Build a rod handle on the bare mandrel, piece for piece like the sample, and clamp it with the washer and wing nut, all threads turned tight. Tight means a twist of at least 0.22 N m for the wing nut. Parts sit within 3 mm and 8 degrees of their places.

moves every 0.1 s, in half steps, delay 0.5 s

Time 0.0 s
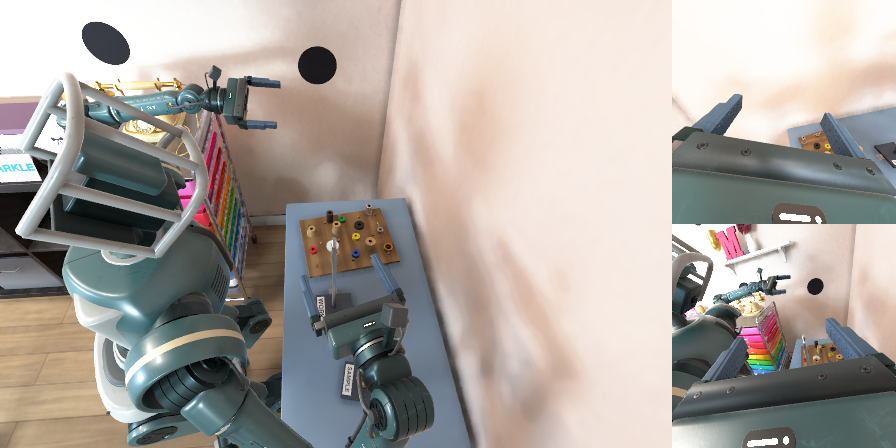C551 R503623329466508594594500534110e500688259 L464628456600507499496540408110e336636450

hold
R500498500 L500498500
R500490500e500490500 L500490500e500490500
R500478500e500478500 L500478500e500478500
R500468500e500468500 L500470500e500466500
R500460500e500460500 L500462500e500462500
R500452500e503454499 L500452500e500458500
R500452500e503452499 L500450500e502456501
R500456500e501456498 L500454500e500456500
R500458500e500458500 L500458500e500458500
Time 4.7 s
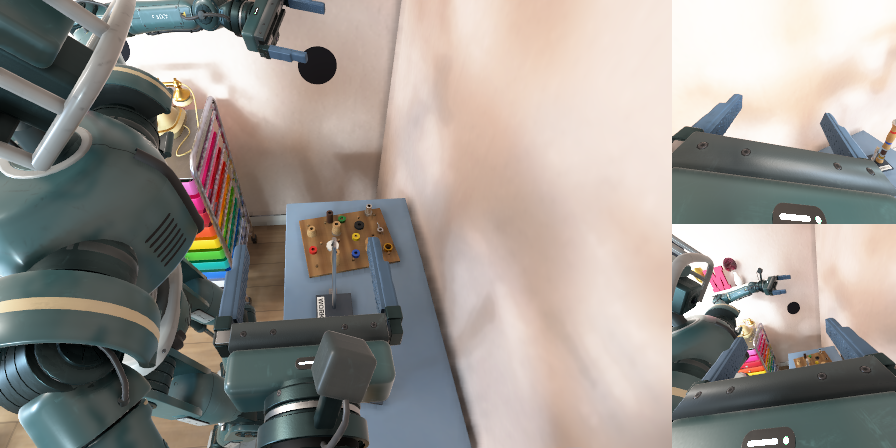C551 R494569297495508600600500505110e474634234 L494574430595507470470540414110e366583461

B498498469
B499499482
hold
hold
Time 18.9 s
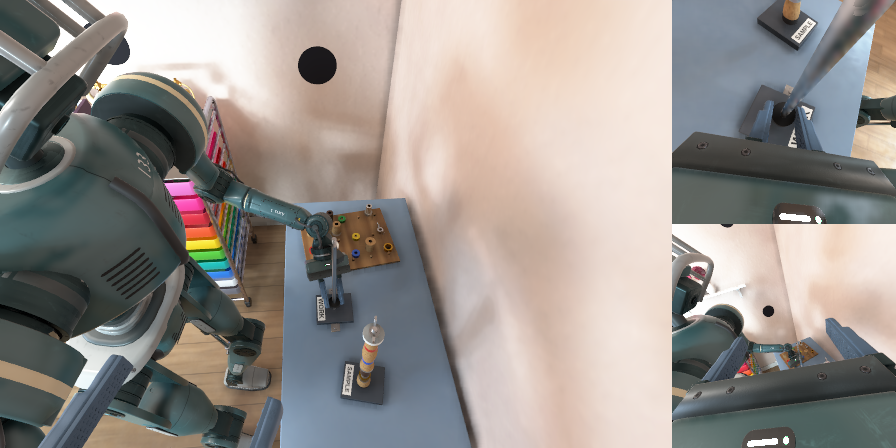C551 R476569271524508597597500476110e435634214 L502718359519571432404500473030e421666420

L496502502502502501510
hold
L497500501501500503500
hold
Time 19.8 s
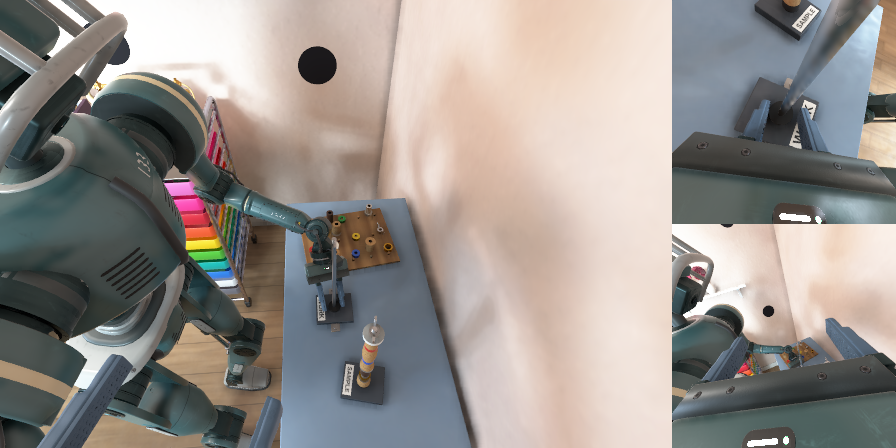C551 R476569271524508597597500476110e435634214 L501721359518571433403500474040e421666420

L496482519
L492462537
L486446552
L484434564e472472548
L483428569
L482432571
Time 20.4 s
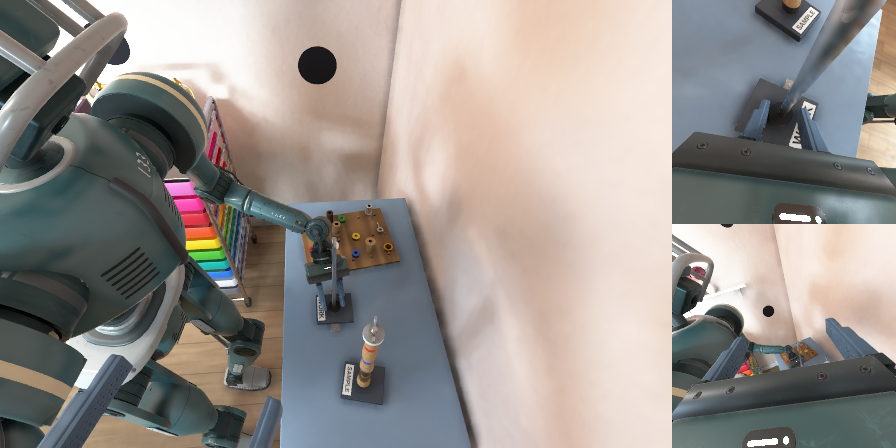C551 R476569271524508597597500476110e435634214 L501720359518571432404500474040e420665421

L480448579
L478468586
L476492593e465468528
L474512596500498500500e467476518
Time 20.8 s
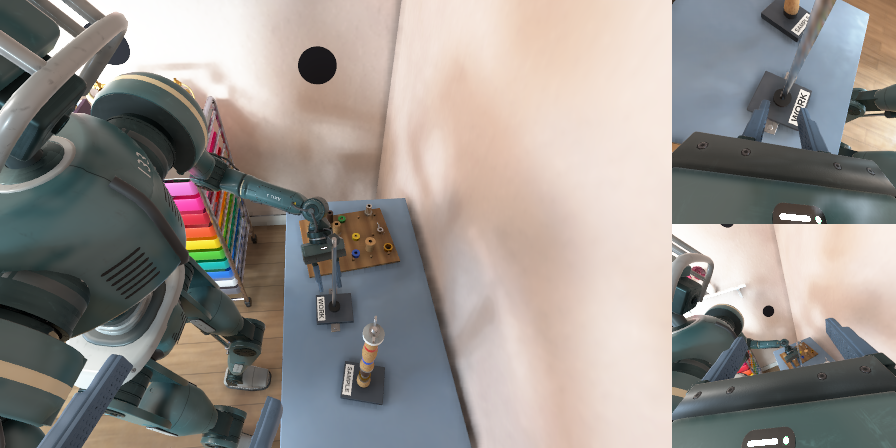C551 R476569271524508597597500476110e435634214 L498709370518572433404500474040e416661429

L474520596e470478515
L473520598e480480514
L475524594e487484511
L477530588502498501500e495488509
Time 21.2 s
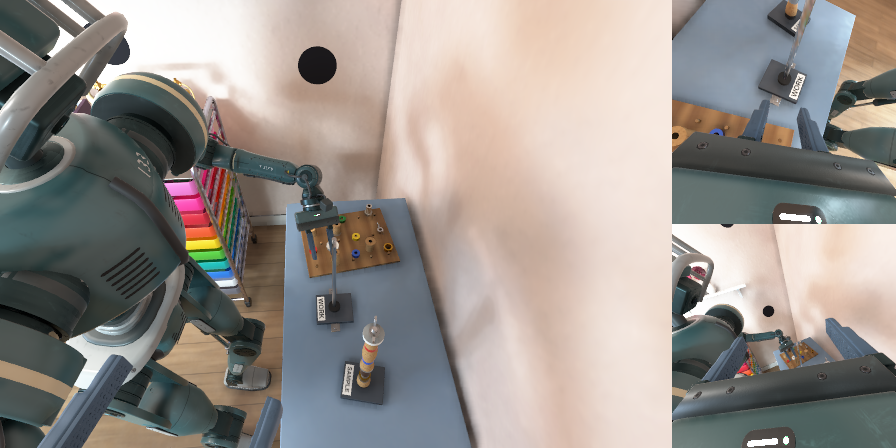C551 R476569271524508597597500476110e435634214 L494697388518572433403500474040e410652440

L485536563e503498502
L489538535
L495528513
L500514504
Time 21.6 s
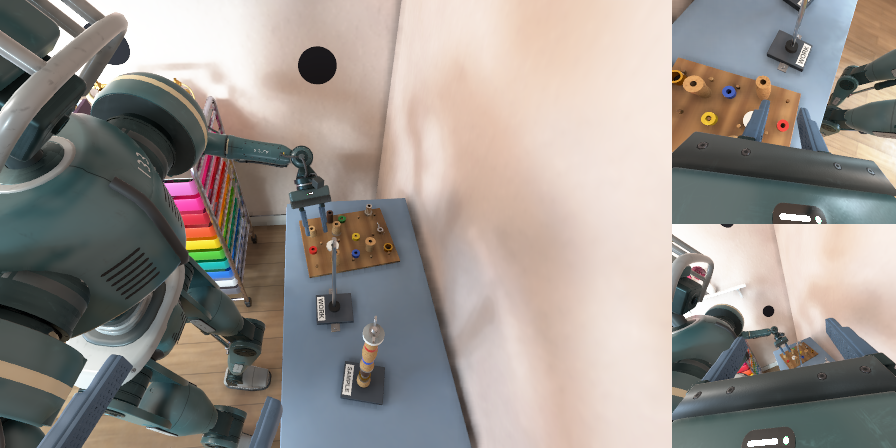C551 R476569271524508597597500476110e435634214 L488701412519571433404500473040e403646444

L500506500
hold
hold
hold
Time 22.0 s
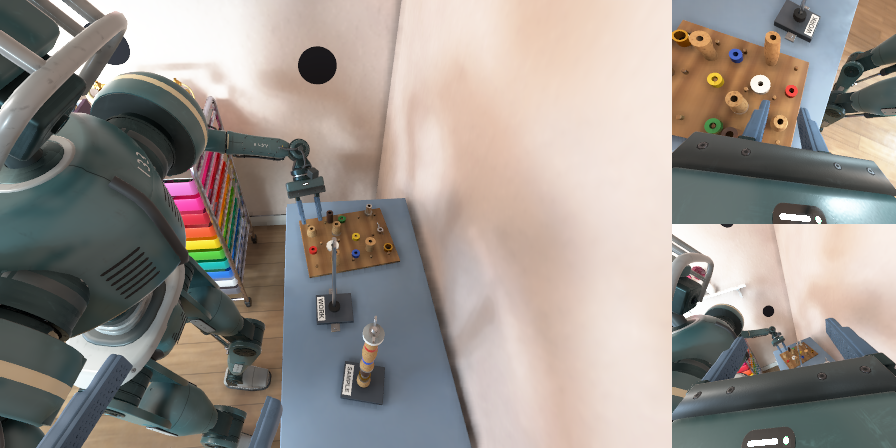C551 R476569271524508597597500476110e435634214 L485708424520572433404500472040e404646444

L499522497
L499544495
L499550495
L498542499
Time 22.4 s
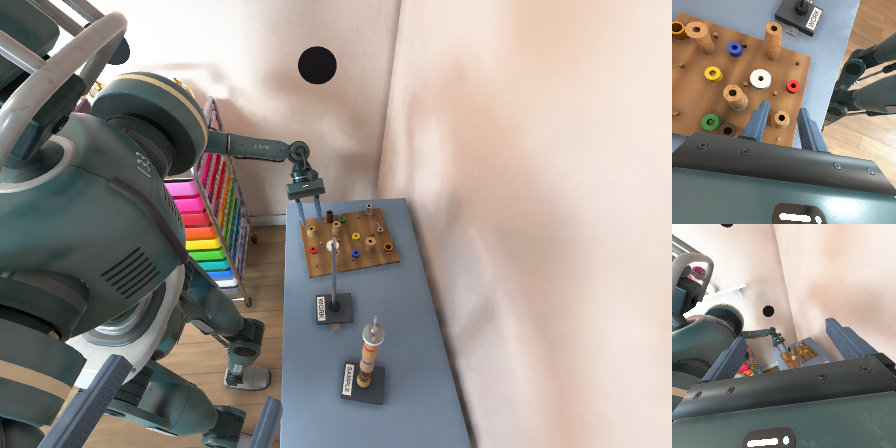C551 R476569271524508597597500476110e435634214 L485709424520572433404500472040e404646444

L500526500
L500512500
hold
hold
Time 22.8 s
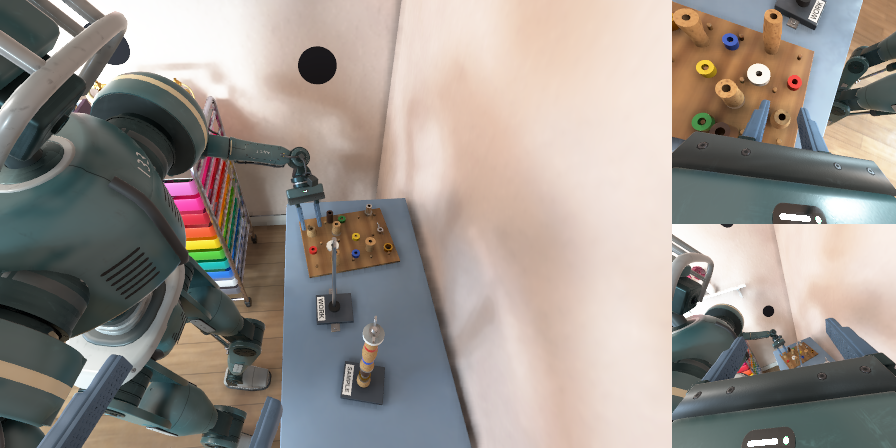C551 R476569271524508597597500476110e435634214 L485717423520572433404500472040e406649442

L500500500500502500460
hold
hold
hold
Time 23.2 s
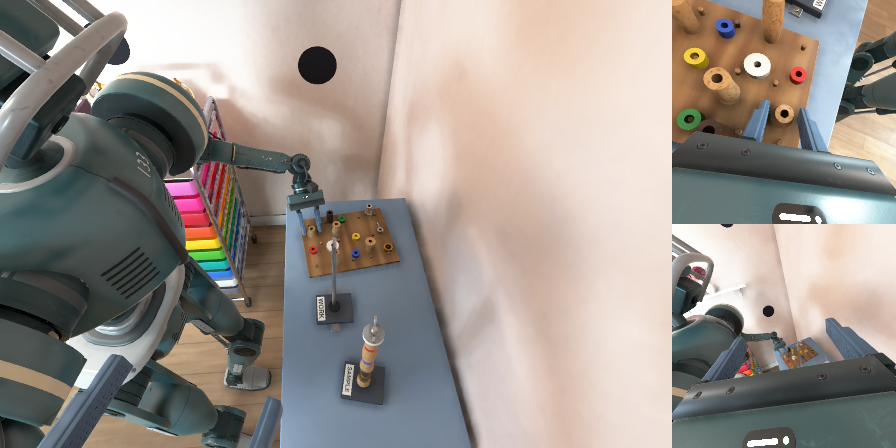C551 R476569271524508597597500476110e435634214 L485721423520572433404500472040e407651441

hold
hold
L502474501
L503446499
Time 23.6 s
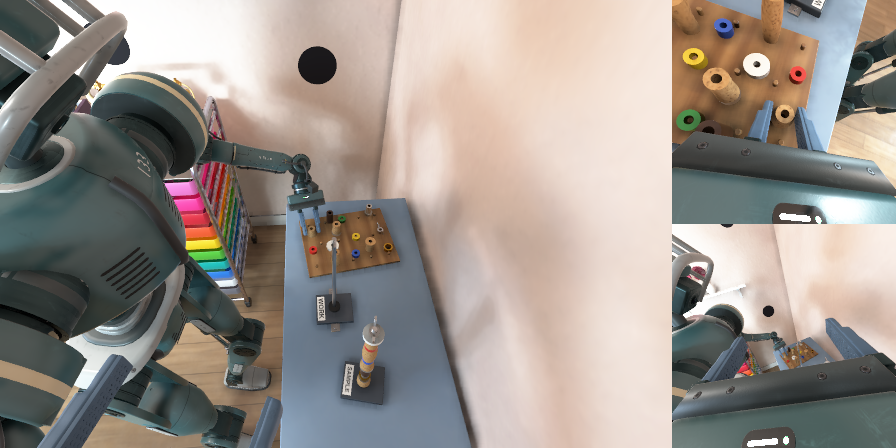C551 R476569271524508597597500476110e435634214 L485721423519572433404500473031e407651441

L505424487e477478517
L509414473
L512414456
L515420442
L518422437
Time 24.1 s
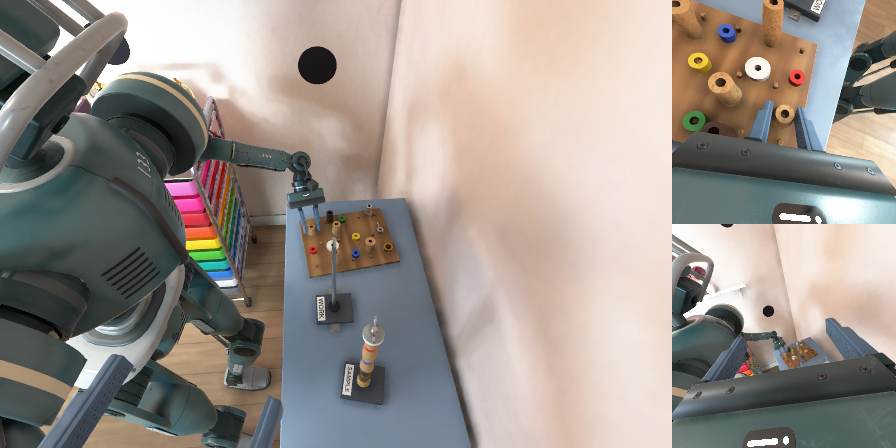C551 R476569271524508597597500476110e435634214 L485715423519572433404500473031e406648443

L518422437
L517422438
L517422438e521496508
L517422438
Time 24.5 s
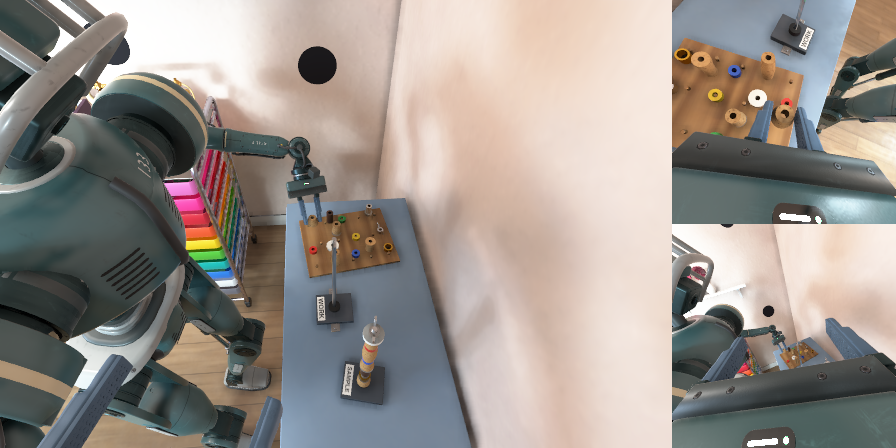C551 R476569271524508597597500476110e435634214 L487696414519572433404500473031e402644446

L518422437
L520424438
L518422437
L517422438
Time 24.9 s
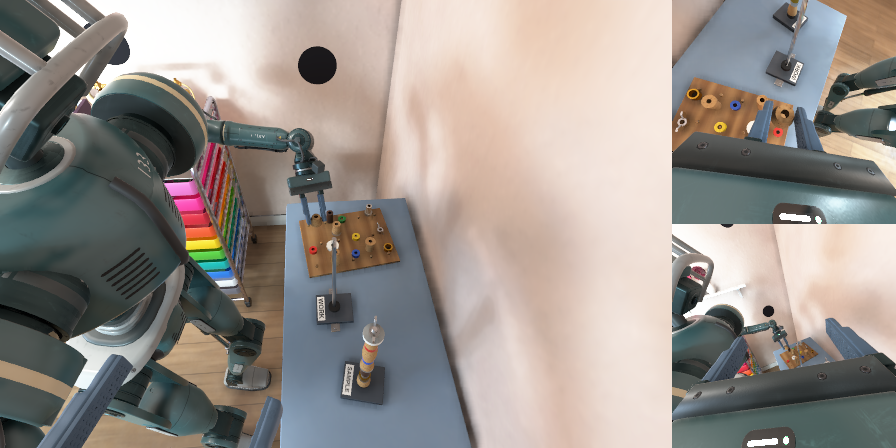C551 R476569271524508597597500476110e435634214 L490681401519572434404500473031e404642448

L517422438
L518422437
L516426440
L512444456
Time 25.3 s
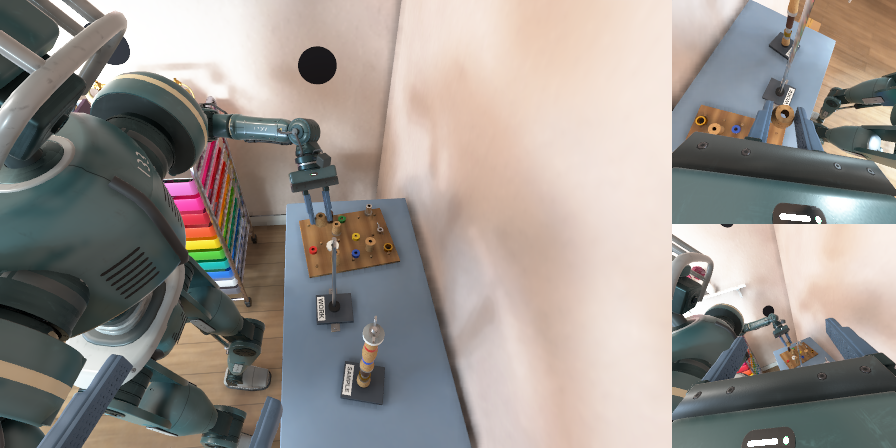C551 R476569271524508597597500476110e435634214 L493664387518572434404500473031e413640451

L508462470
L506476482
L503488490
L501496494498502499500
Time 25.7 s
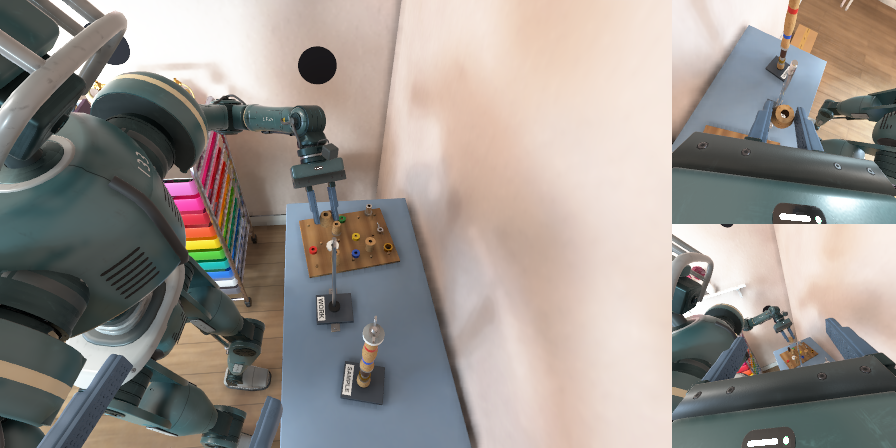C551 R476569271524508597597500476110e435634214 L497645372518573434404500473031e434635454

L501498498
hold
hold
hold
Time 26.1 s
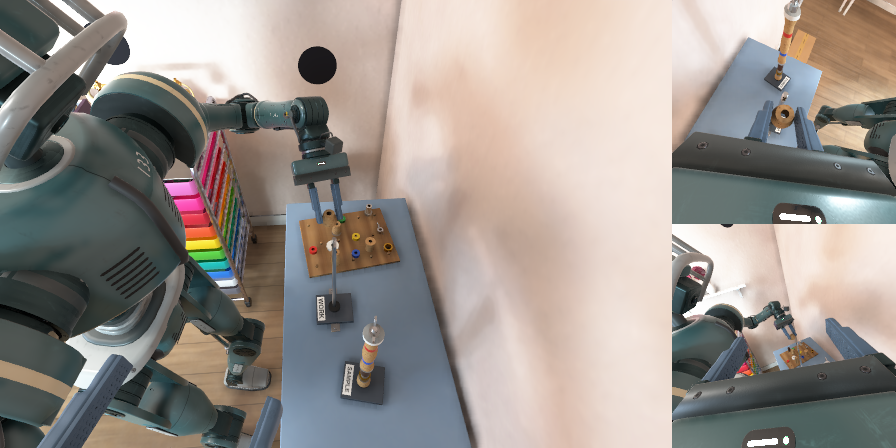C551 R476569271524508597597500476110e435634214 L498639368519572434404500473031e441634453

L503500488
L507500476
L509502468
L510504467
L506504473
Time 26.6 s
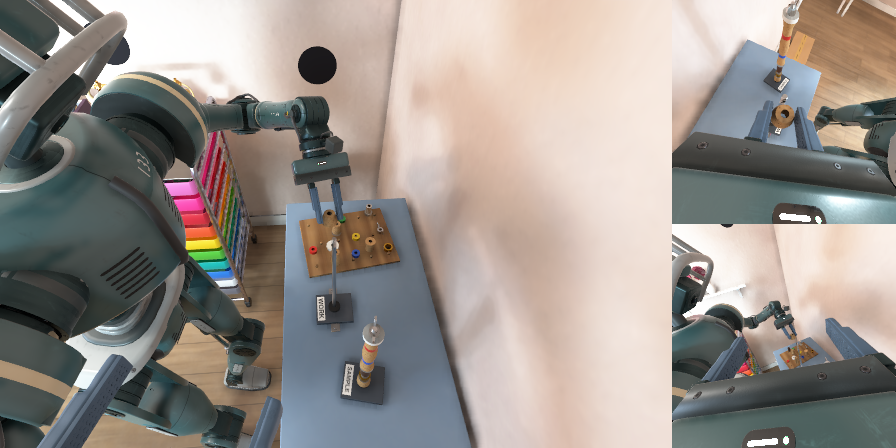C551 R476569271524508597597500476110e435634214 L498639367518572433403500474031e442635452

L504502481
L503504490
L502508497
L500514500
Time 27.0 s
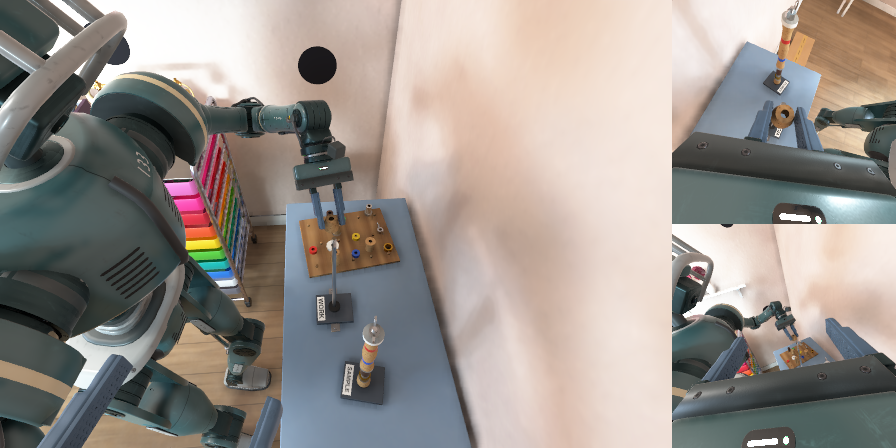C551 R476569271524508597597500476110e435634214 L500639363518572433403500474031e446636449

L499516502
L500510500
hold
L500500500
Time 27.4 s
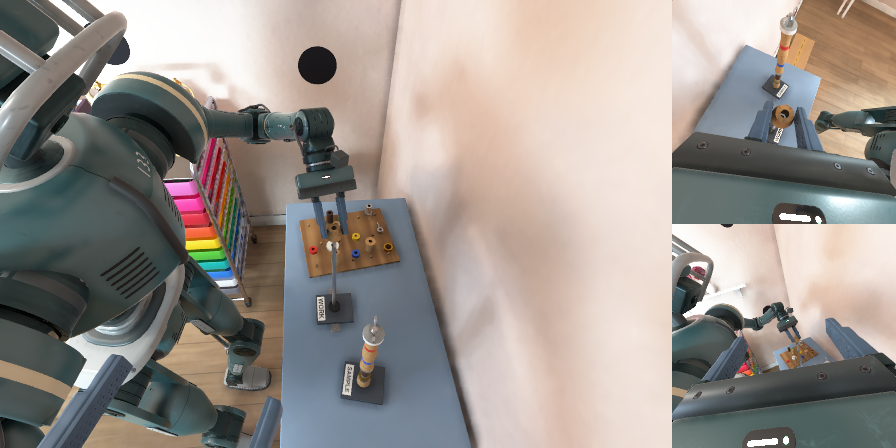C551 R476569271524508597597500476110e435634214 L501640359518572433403500474031e449638446

hold
L500504500
L500530500
L500558500
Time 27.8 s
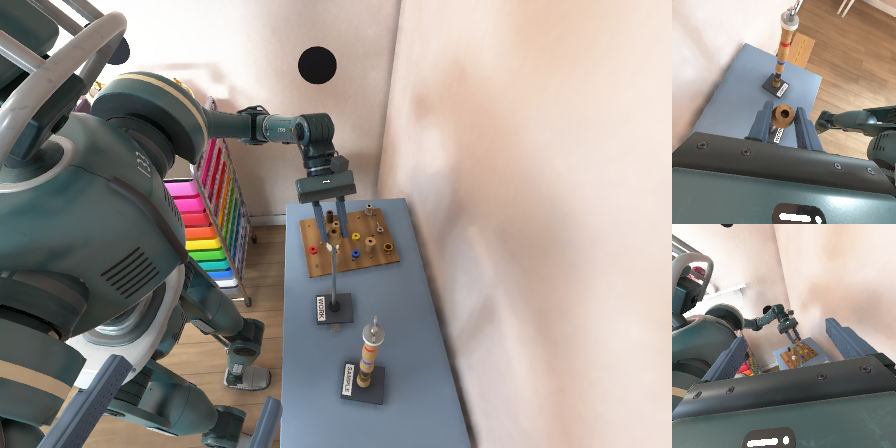C551 R476569271524508597597500476110e435634214 L501643359518572433403500474031e448639446

L500584500
L500602500
L499610502e456532488
L499610502e461532484
L500610500e467528481
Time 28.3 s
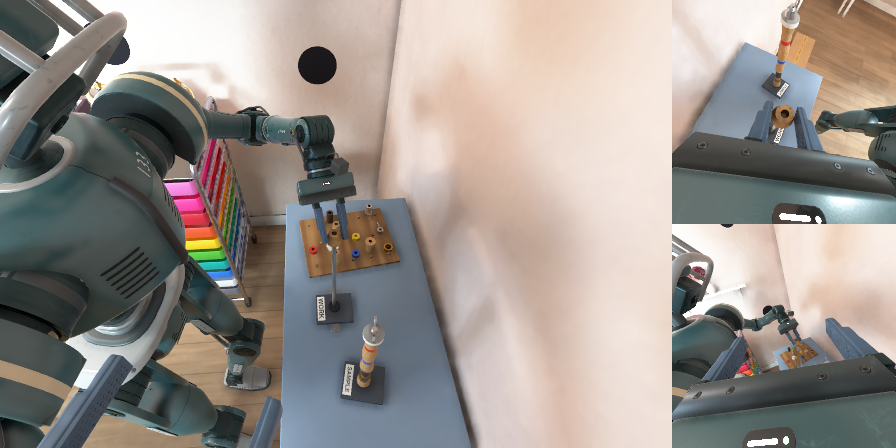C551 R476569271524508597597500476110e435634214 L501647359518572433403500474031e445641447

L500608500
L500610500
L500608500
L497608501502500501500
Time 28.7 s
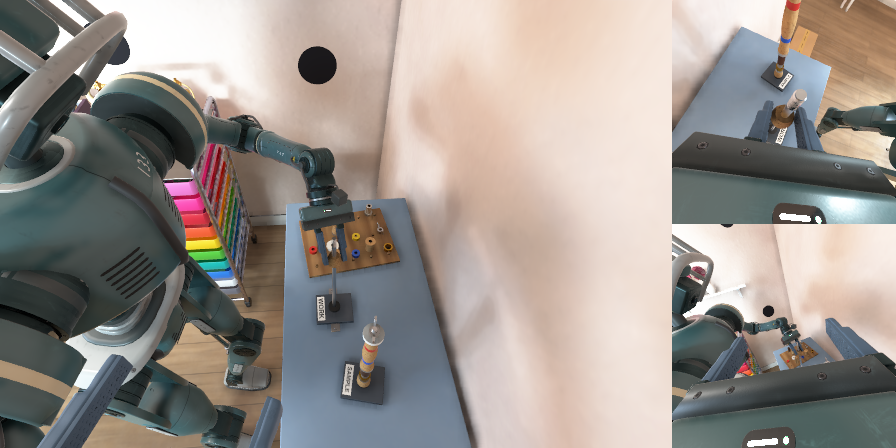C551 R476569271524508597597500476110e435634214 L501670359518572432403500474031e435647444

L499602502
L500580500
L500554500
L500530500
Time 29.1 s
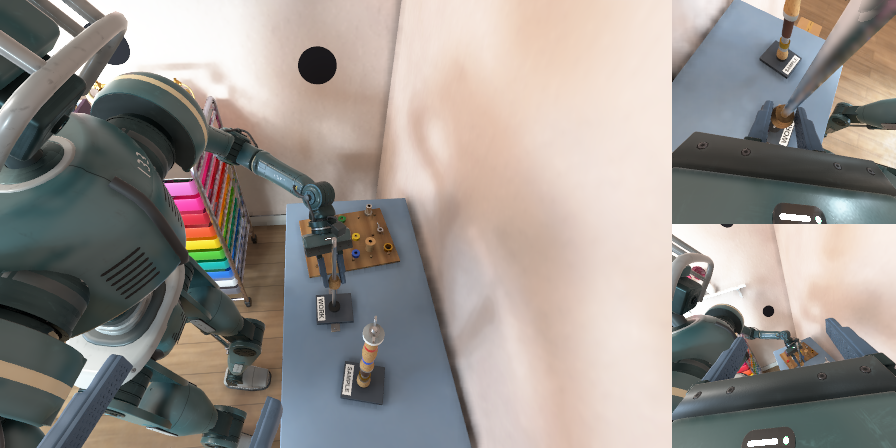C551 R476569271524508597597500476110e435634214 L502691358518571432403500474031e431651441

L500516500
L500508500
hold
hold
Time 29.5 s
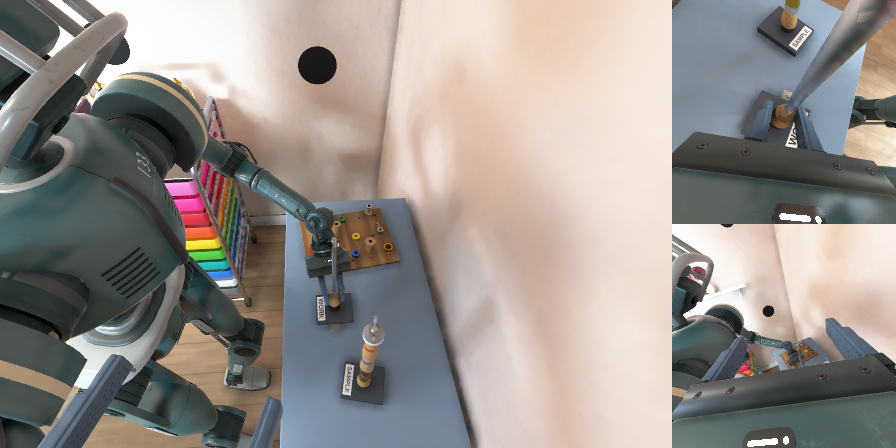C551 R476569271524508597597500476110e435634214 L502714358518572433404500474031e430657434

L500498500500500500510
hold
hold
hold
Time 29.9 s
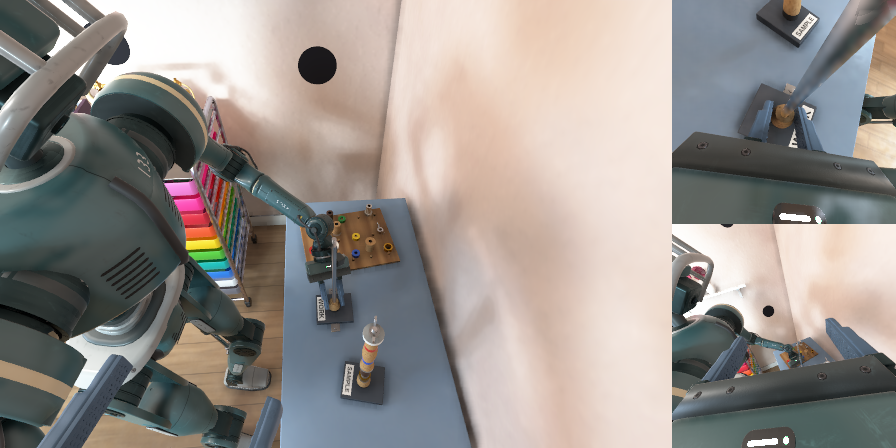C551 R476569271524508597597500476110e435634214 L502717358518572433404500474031e430658433

hold
hold
L494482522
L487460546e478474538
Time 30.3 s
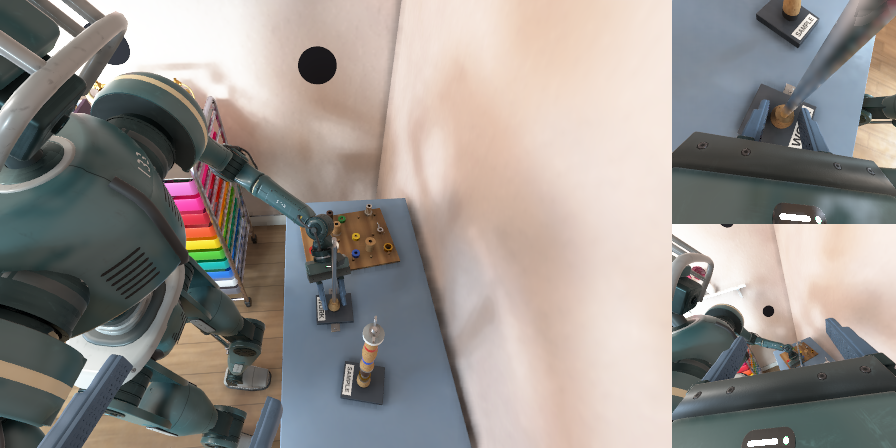C551 R476569271524508597597500476110e435634214 L502717358518572433404500474041e430658433

L484444564
L485440577500498500500
L505452591500488500500
L525470600500478500500
L539486604498472499500
L548496601498470499486
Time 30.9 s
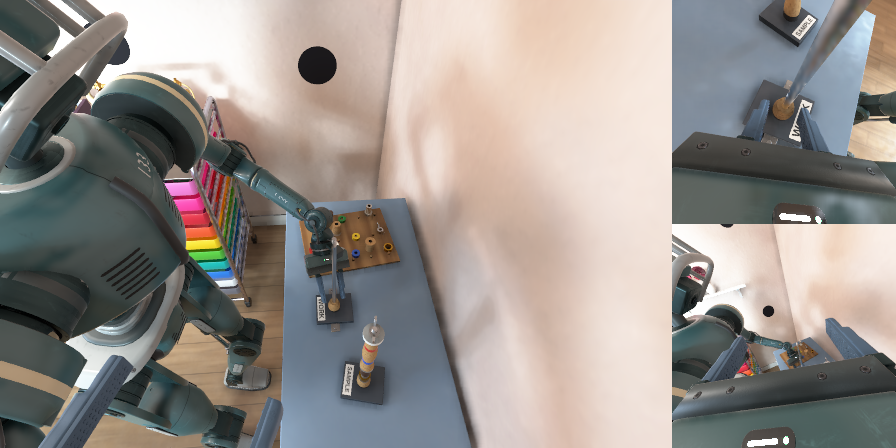C551 R476569271524508597597500476110e435634214 L501713363518572433404500474041e427655437

L551500603500470500500e493490508
L551500603500468500500e496496502
L551498603500468500500
L550498605500468500500
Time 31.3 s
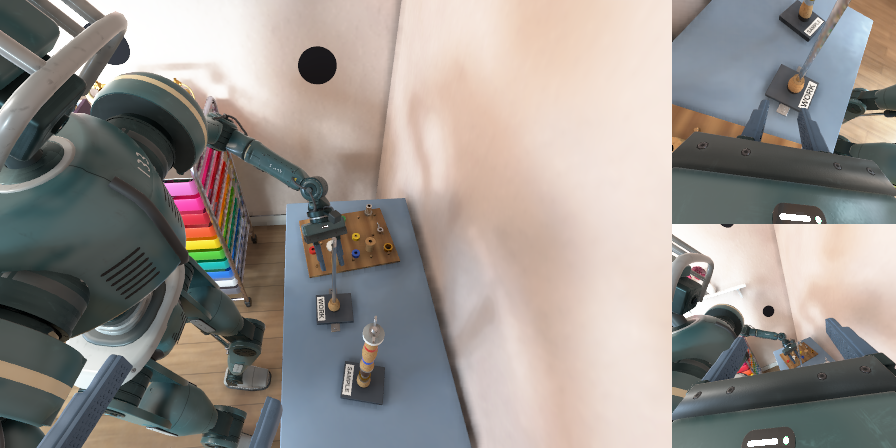C551 R476569271524508597597500476110e435634214 L503702386526572436407500463041e421641451

L550498605501468498500
L550500605501468498500
L548502601502466501500
L544508592502466501500
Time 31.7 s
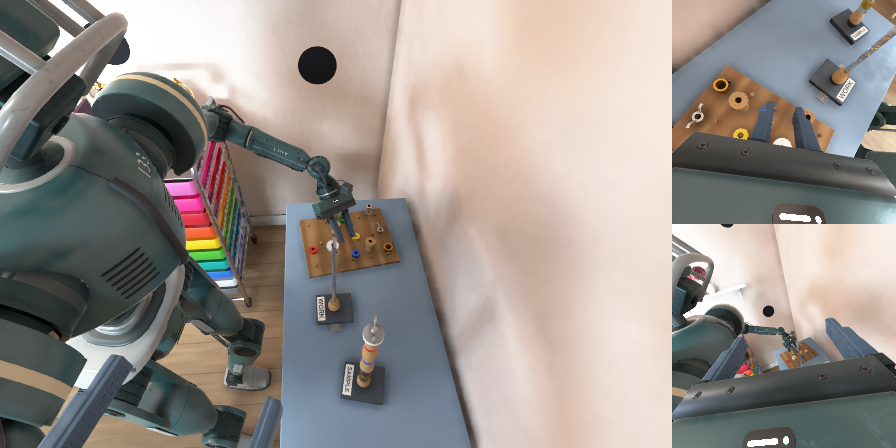C551 R476569271524508597597500476110e435634214 L514702409541571443419500442027e421639452

L533520567500478500500
L518532541500490500500
L508526518
L502514504
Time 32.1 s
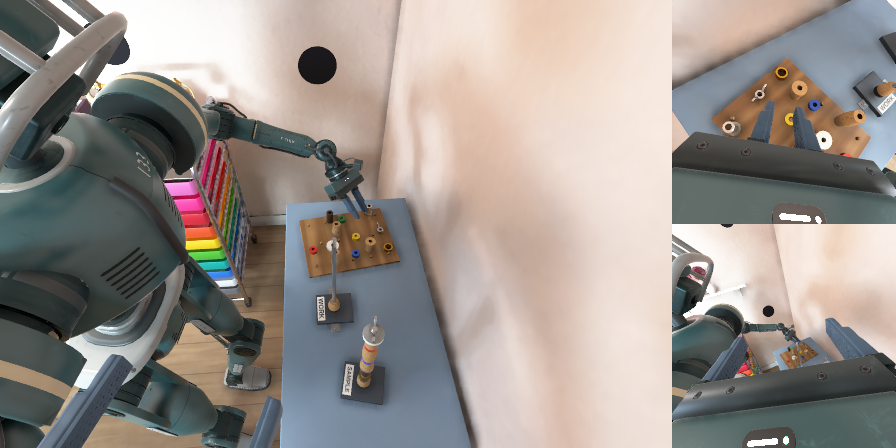C551 R476569271524508597597500476110e435634214 L524701429552571452433500426027e423639452

L499506497
hold
hold
hold
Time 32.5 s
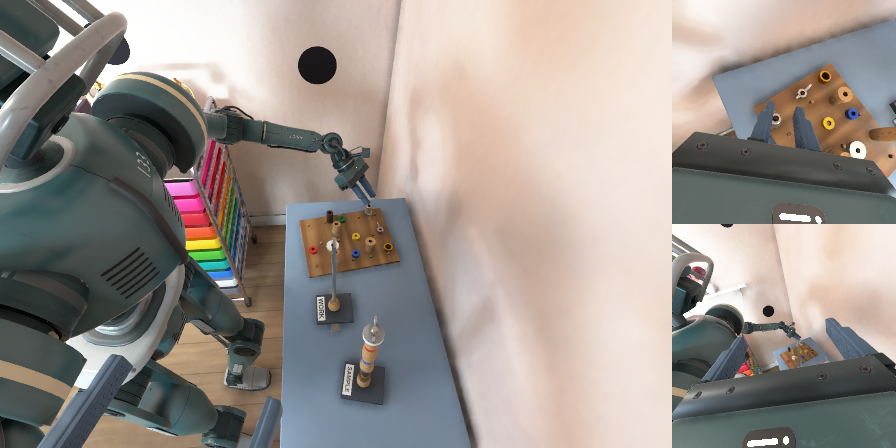C551 R476569271524508597597500476110e435634214 L531705444559571462446499416027e429642450

L501522503
L501542503
L501548498
L499540497
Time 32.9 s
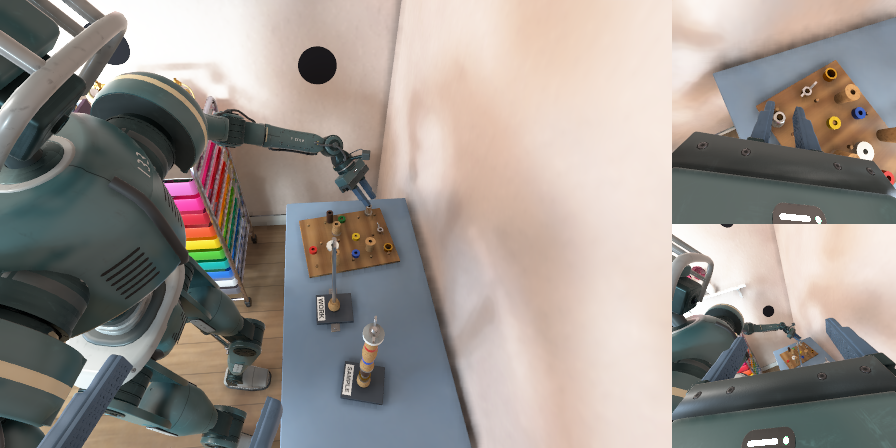C551 R476569271524508597597500476110e435634214 L531707445559571462447500415027e429643449

L498526499
L499512502
hold
hold
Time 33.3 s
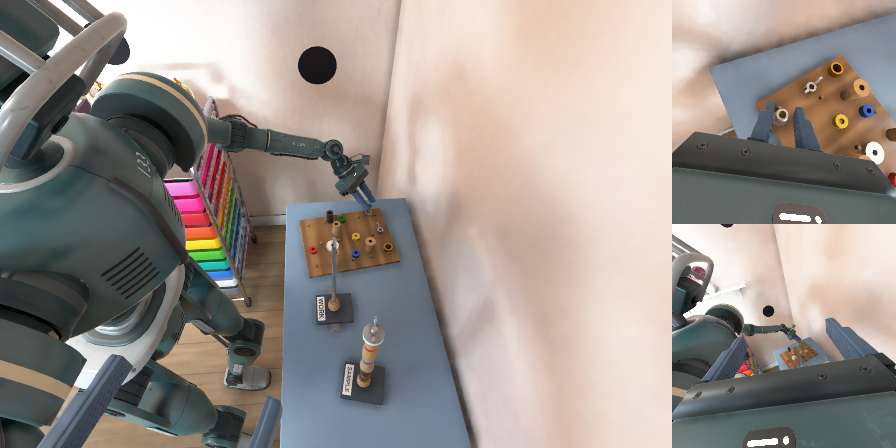C551 R476569271524508597597500476110e435634214 L532713445559571462447500415027e431645447

L500500500500500500473
hold
hold
hold
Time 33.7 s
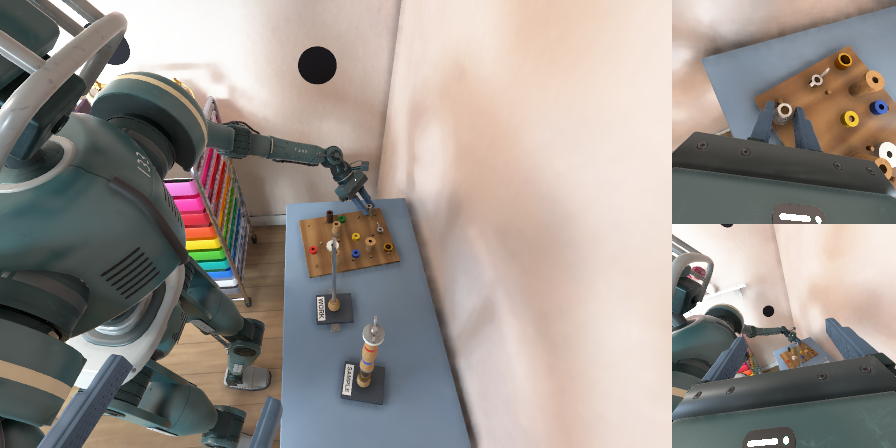C551 R476569271524508597597500476110e435634214 L531718445560571462447500415027e434648444

hold
hold
L500472500
L499442497
L494422483500506500500e467466534
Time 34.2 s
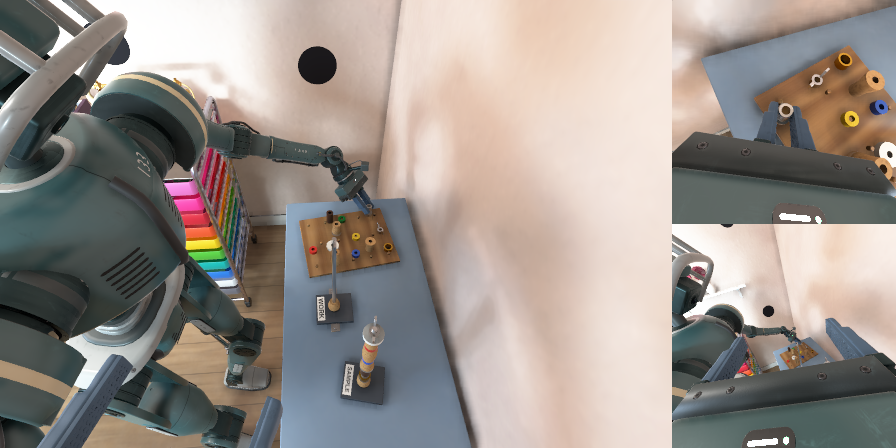C551 R476569271524508597597500476110e435634214 L531718445560571462447500416018e434648444

L485416461500512500500
L478420441498516499500
L472426428498520499500
L471430423498522499500
L471430423500522500500
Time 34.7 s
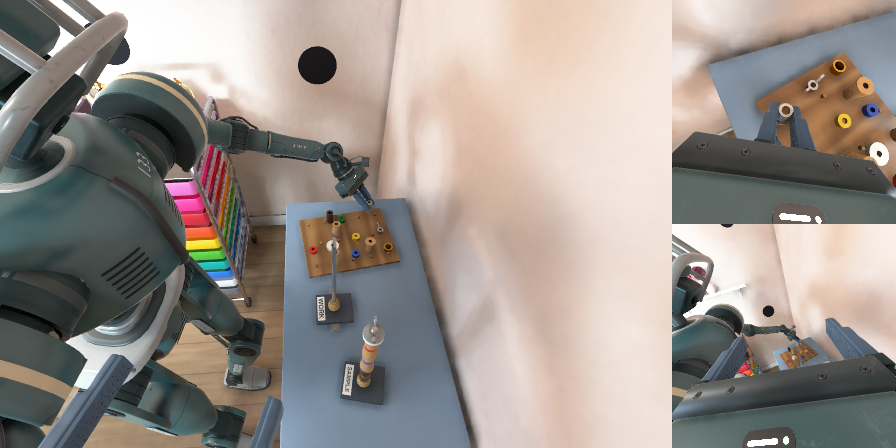C551 R476569271524508597597500476110e435634214 L531709444559571462446500416017e429643449

L470432425500522500500
L468432424498522499500
L469430422497522501500
L471432423497520501500
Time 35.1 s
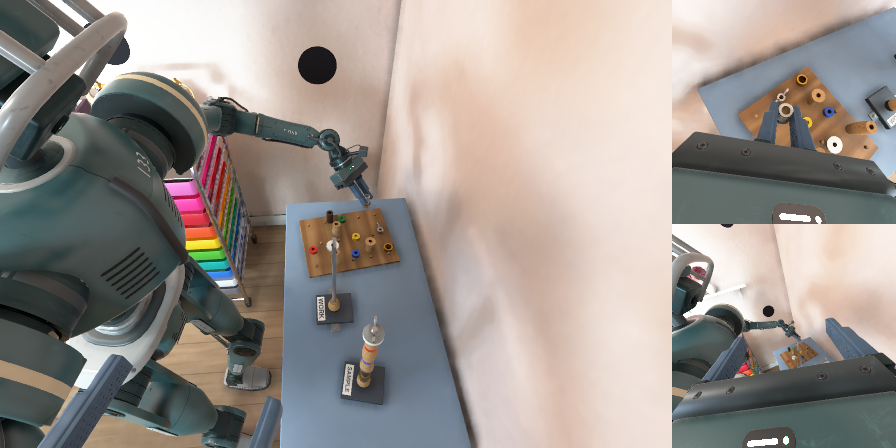C551 R476569271524508597597500476110e435634214 L525692431554571455436500423017e422633456

L471432423498520499500
L470432425500522500500
L470430425500522500500
L470430425498522499500
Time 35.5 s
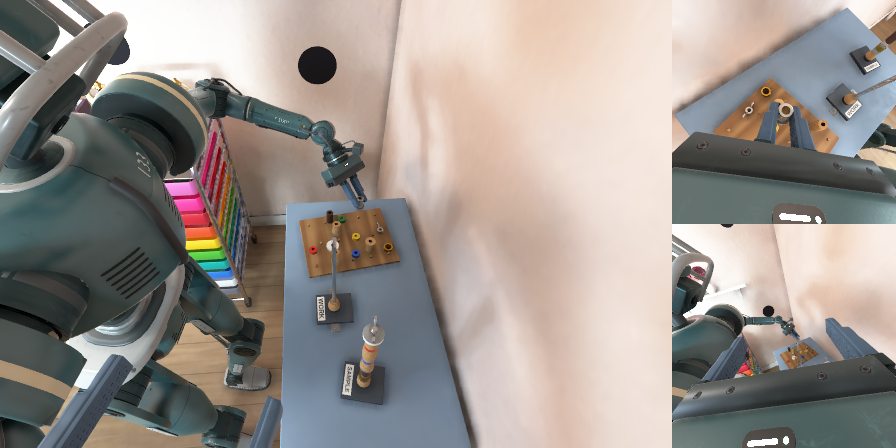C551 R476569271524508597597500476110e435634214 L519679416547571448425501434017e421626460

L471430423497522501500
L470432425497520501500
L472438433498518499500e539468500
L475446439500516500500e536522491
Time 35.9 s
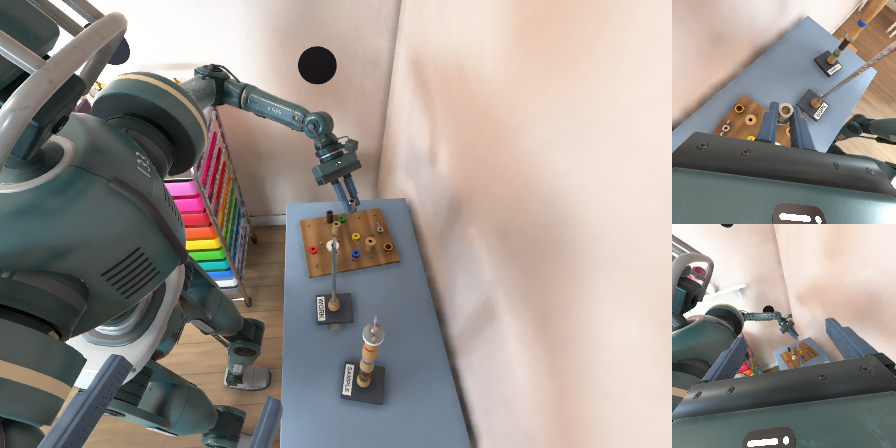C551 R476569271524508597597500476110e435634214 L512664399538571441416500446017e423618463

L479454449500516500500e537556480
L485462459498512499500e533550480
L489472471498508499500e524528486
L492482482499506502500
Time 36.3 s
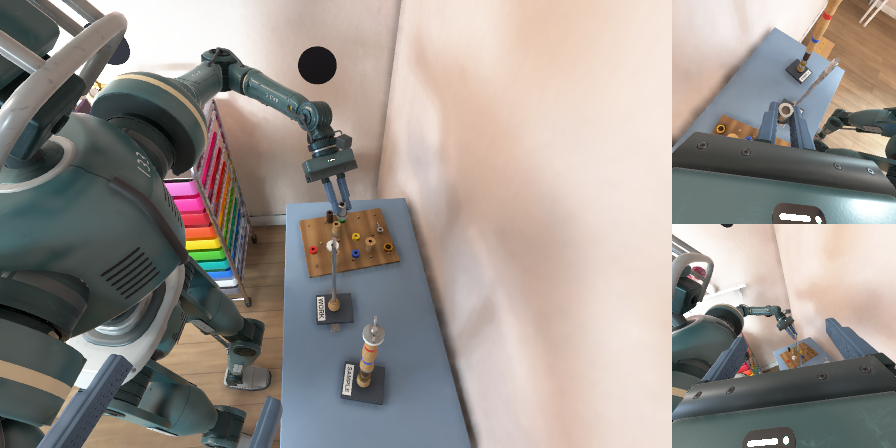C551 R476569271524508597597500476110e435634214 L505649382528571435408500461017e430609465

L497490489
hold
hold
hold
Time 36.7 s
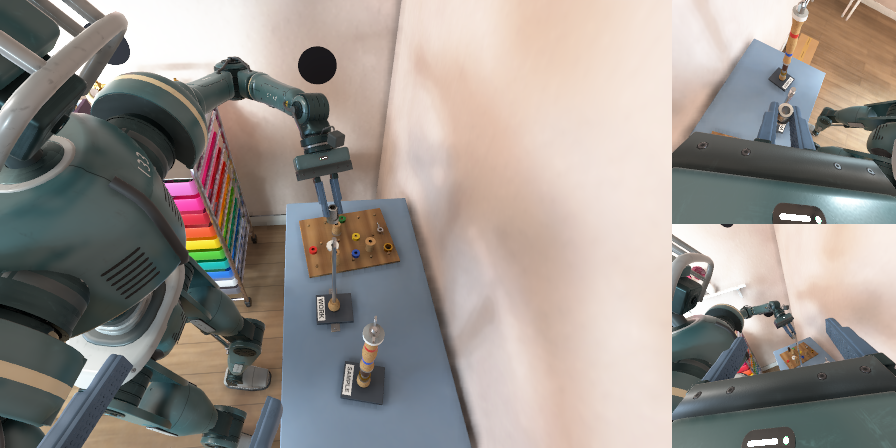C551 R476569271524508597597500476110e435634214 L499638370520571432404500472017e439617461

hold
L500500500
hold
hold
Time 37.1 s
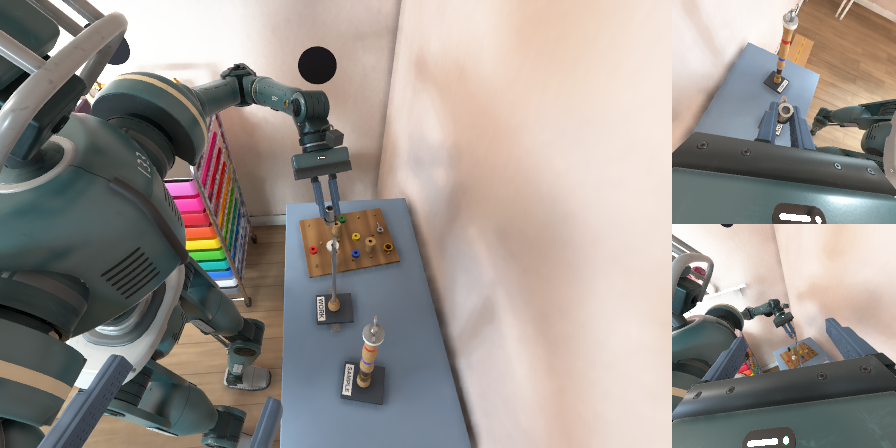C551 R476569271524508597597500476110e435634214 L498636368518571432404500474017e441618460

L502500489
L504500477
L507500467
L508502466
L506502473
L506502482
L503506490
L502508497
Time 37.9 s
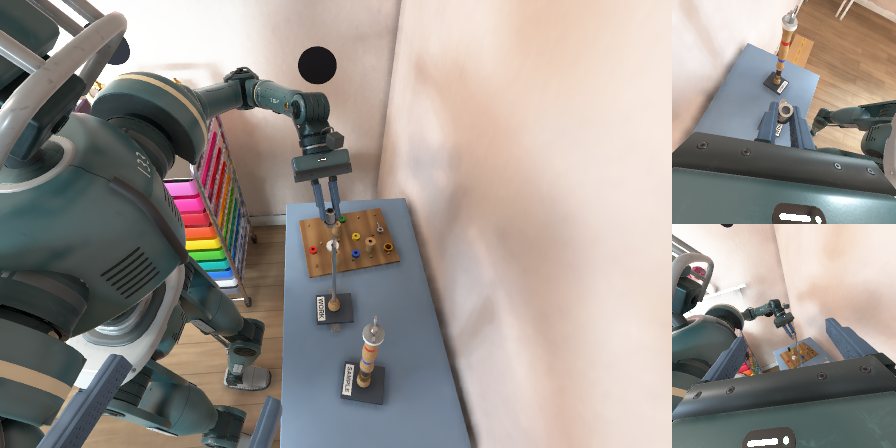C551 R476569271524508597597500476110e435634214 L499636365518571432404500474017e445623457

L498514499
L498516499
L500510500
hold
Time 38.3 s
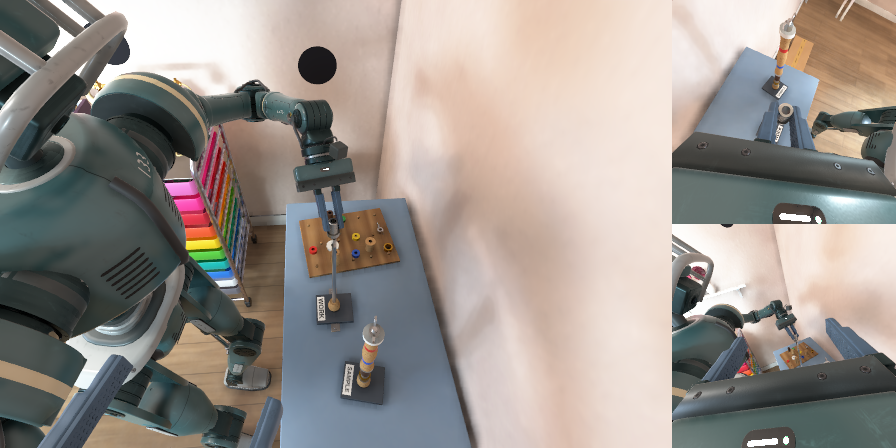C551 R476569271524508597597500476110e435634214 L500637360518571432404500474017e449626454

hold
hold
L500524500
L500554500
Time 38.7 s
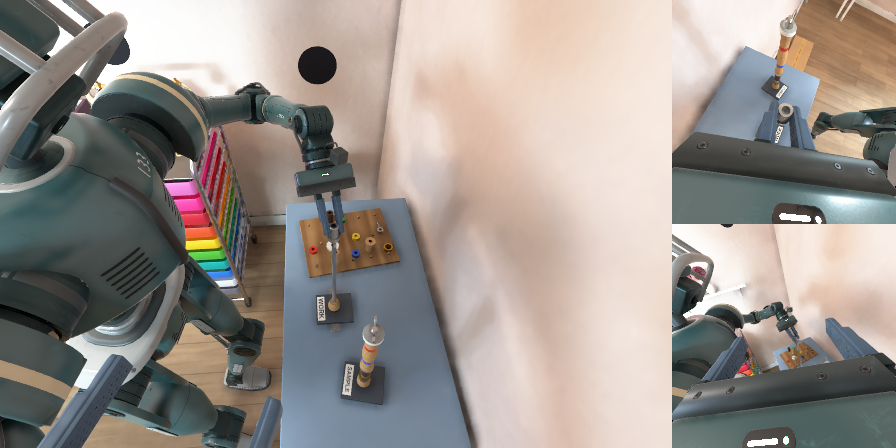C551 R476569271524508597597500476110e435634214 L500640359518571432404500474017e449627454

L500578500
L500594500
L499600502
L499600502501500498500
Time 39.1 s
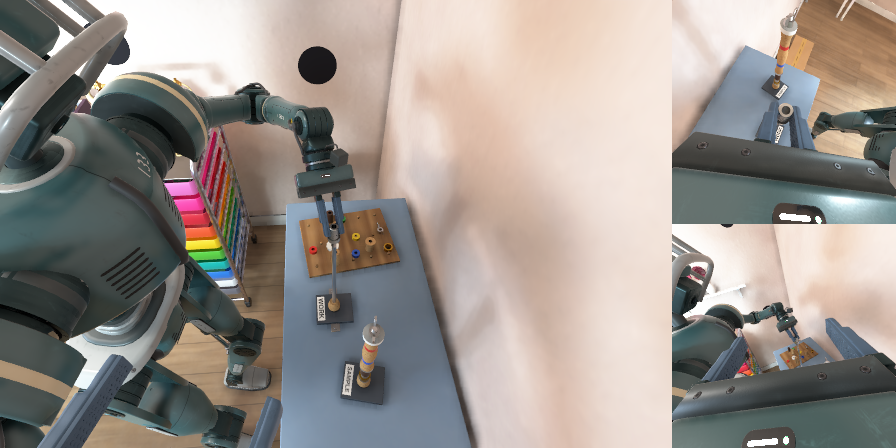C551 R476569271524508597597500476110e435634214 L500640359519571432404500474017e449627454

L500602500
L500602500
L499600502
L499600502
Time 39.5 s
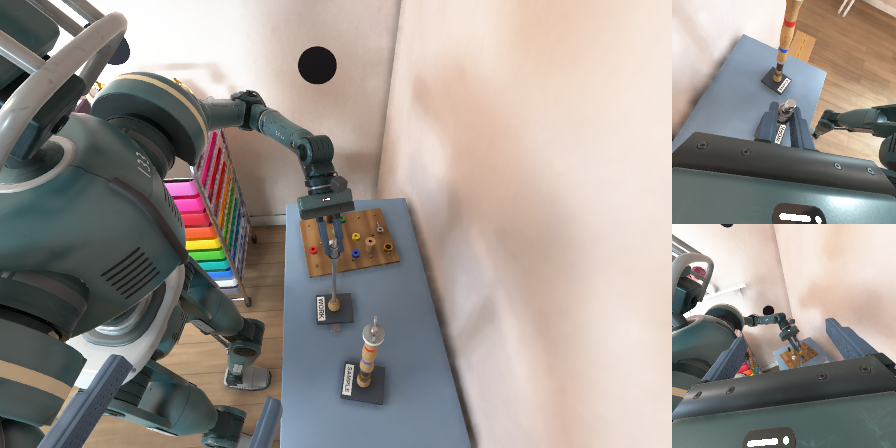C551 R476569271524508597597500476110e435634214 L501661359518571432404499474017e442633453

L498600499
L498594499
L498572499
L497546501
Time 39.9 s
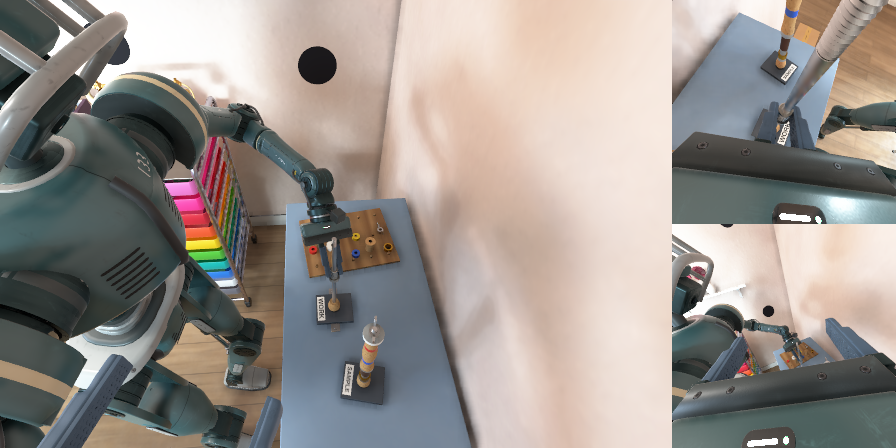C551 R476569271524508597597500476110e435634214 L501681359519571432404500474017e438639451

L497528501502502501500
L498516499
L498508499
hold
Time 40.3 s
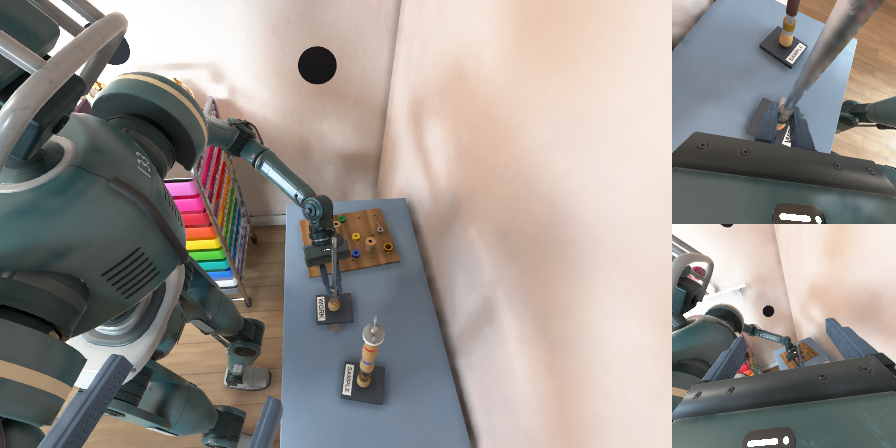C551 R476569271524508597597500476110e435634214 L501702359519570432404500473017e435646445

hold
L498498499499500502510
hold
L500498500500500500500
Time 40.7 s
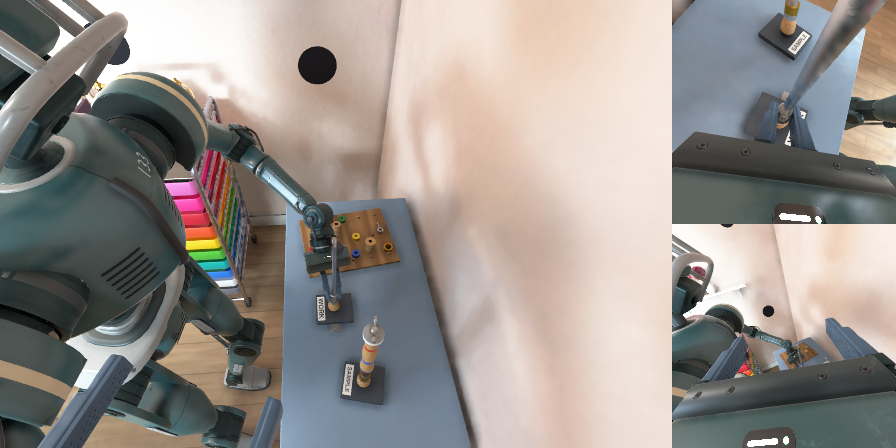C551 R476569271524508597597500476110e435634214 L502708359519571432404500474017e435649443

hold
hold
hold
L500498500
L500498504
